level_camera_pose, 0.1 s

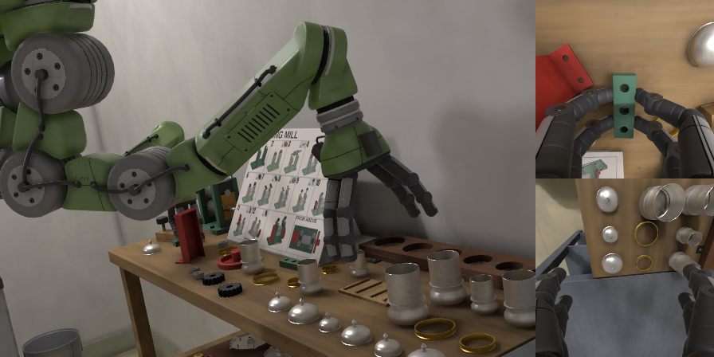R 116 246 911, 20 98 -5, 84 -14 52, 126, tips 18 -74 147, 18 74 147, -18 74 147, -18 -74 147. L -273 392 1694, 0 100 0, -47 0 88, 17, tips 18 16 145, 18 -17 145, -18 -17 145, -18 16 145. Base. Camera 430, -3 16 99, 98 17 0
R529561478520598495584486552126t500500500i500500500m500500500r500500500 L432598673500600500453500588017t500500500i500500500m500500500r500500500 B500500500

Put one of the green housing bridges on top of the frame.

R529562478520598495584486552126 L432593674500600500453500588002t500468481i500545469m500545469r500456470
